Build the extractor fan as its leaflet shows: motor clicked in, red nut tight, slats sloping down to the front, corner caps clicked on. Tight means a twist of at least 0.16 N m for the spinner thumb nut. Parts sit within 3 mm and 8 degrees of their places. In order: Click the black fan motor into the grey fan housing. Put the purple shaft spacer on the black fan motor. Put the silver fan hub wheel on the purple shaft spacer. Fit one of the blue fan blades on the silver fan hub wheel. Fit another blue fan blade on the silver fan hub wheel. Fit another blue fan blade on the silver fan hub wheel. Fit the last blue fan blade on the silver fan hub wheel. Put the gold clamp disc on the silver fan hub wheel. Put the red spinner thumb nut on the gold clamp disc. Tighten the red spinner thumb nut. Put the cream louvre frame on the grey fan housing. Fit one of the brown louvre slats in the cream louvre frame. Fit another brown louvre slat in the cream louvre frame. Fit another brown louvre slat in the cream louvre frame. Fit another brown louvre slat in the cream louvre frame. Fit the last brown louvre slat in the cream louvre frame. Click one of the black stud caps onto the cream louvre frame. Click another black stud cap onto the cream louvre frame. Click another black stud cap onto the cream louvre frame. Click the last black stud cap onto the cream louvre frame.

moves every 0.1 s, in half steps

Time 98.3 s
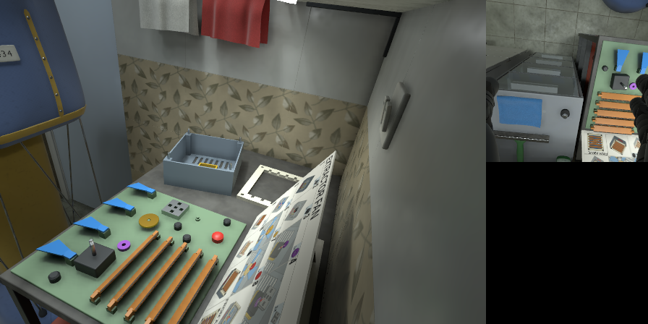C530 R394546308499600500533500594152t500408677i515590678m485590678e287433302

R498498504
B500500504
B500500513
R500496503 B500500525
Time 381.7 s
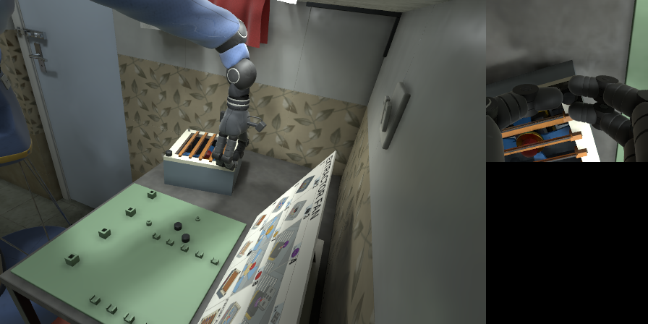C530 R502604423499600499452499412005t500484659i515511660m485513659e412484367

R497512497
hold
hold
R497506497
R497500497t500517490i500486492m500486493
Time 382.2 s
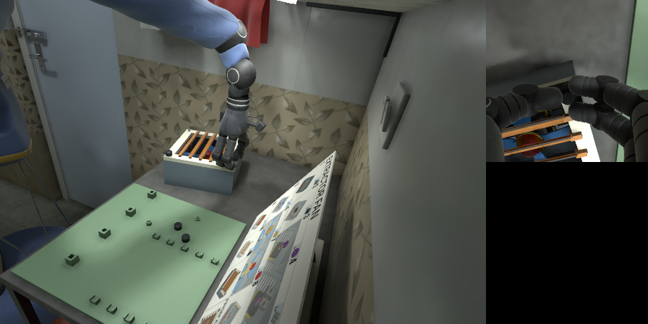C530 R502604423499600499452499412005t500484659i515511660m485513659e413484367

R497496497
R497492497
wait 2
Rt500513492i500489494m500490494
Rt500505497i500496498m500496498
Rt500499500i500501500m500501500
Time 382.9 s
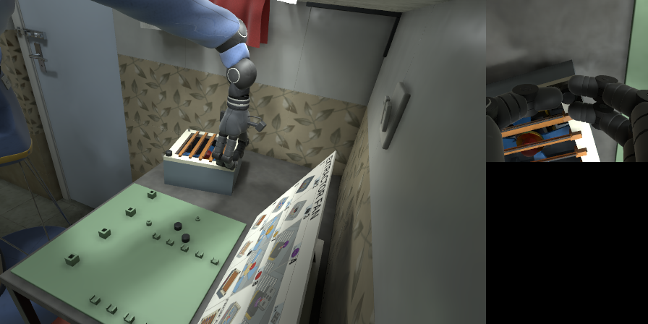C530 R502604423499600499452499412005t500484659i515510661m485512660e412483367

Rt500498500i500503500m500502500
R497496497t500496500i500504500m500504500
Rt500496500i500505500m500505500
Rt500491501i500511500m500510500
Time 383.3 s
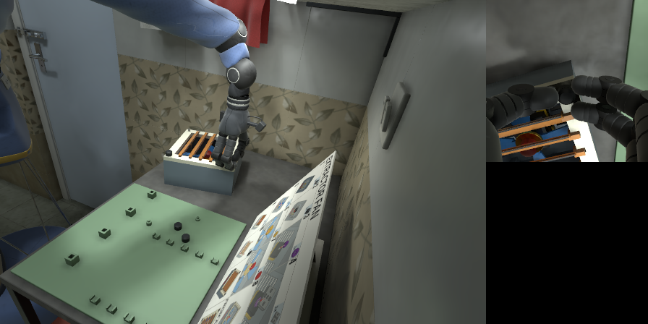C530 R502603423499600499452499412014t500479659i515515661m485516660e412483367

R499496501t500491501m500508500
Rt500496499i500507499
Rt500501499m500502500
Rt500503499
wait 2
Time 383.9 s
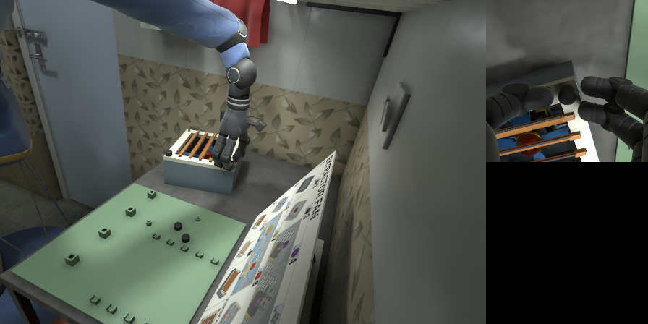C530 R502603423499600499452499412026t500475659i515523660m485523660e412483367

R497494500
R497492500
R497488500
R496482498500502500500
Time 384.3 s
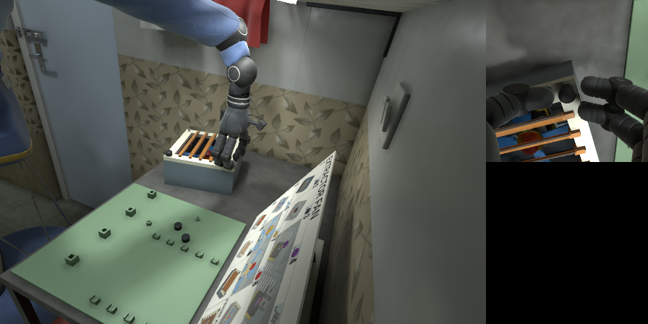C530 R502602423499600499452499412026t500475659i515523660m485523660e412483367

R489472488500510500500
R478468474500522500500t500499500i500501500m500501500
R463476452501540501500e468502458
R451490434503554503500e457504447
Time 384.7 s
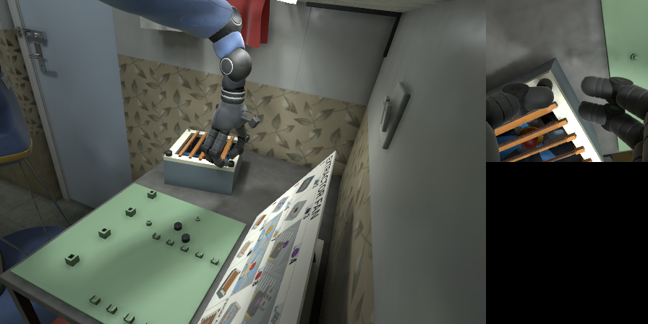C530 R498597417499600500437499422027t500475659i515523660m485524660e406482361

R445512425504562504500e453506445
R444530424503564506500e453494459
R445542422500564506500e456498462
R445548425500562506500e462526445
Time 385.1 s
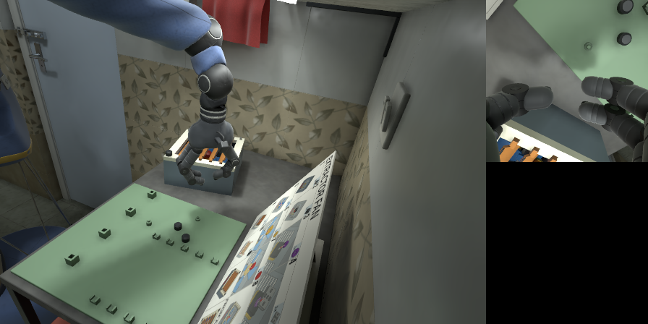C530 R487603400497600503408498461027t500474659i515524660m485524660e394481349

R447554427503562506500e465546434
R449554427503560506500e469548441
R452548435500552506500
R460540447497544506500
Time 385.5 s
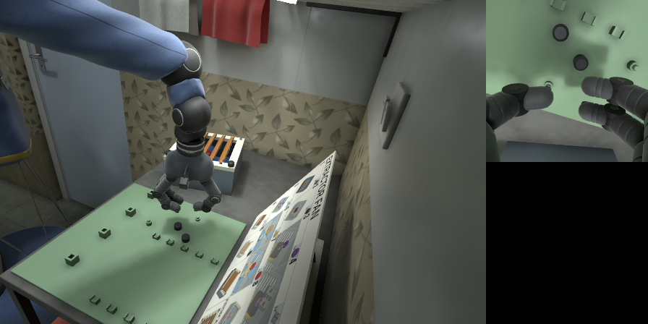C530 R475617382495600507401494509027t500474659i515524660m485524660e384490335

R471526464498532504500
R482512481500518503500
R492502491
hold
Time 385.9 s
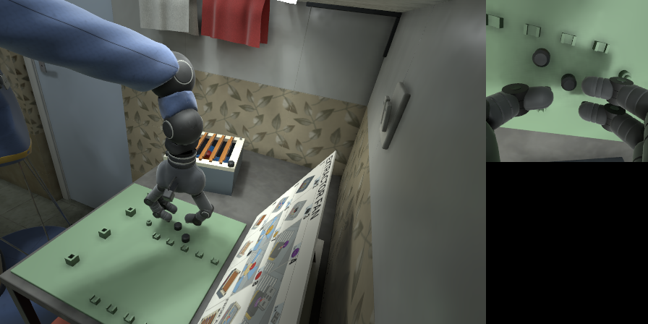C530 R472620378494600508403493521027t500474659i515524660m485524660e381492332

hold
hold
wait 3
R497496503
hold
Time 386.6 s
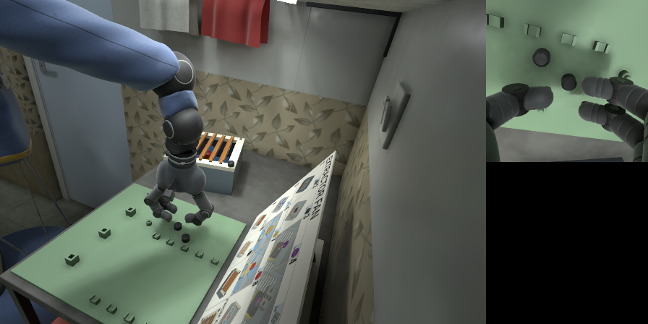C530 R472620378494600507402493521027t500474659i515524660m485524660e382492332

hold
hold
R497504500
R497514500
R499524499
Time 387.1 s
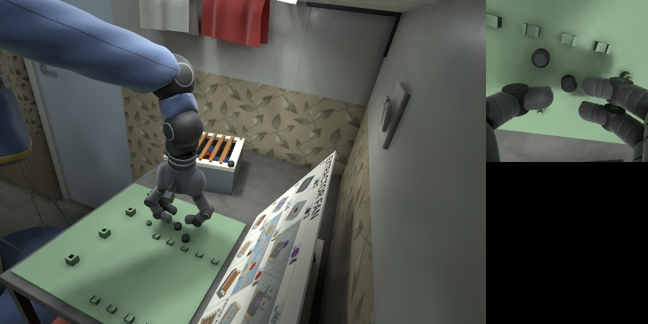C530 R472621378494600507402493521027t500474659i515524660m485524660e382493332

R497528497499502499500
R496522498
R496510501
hold
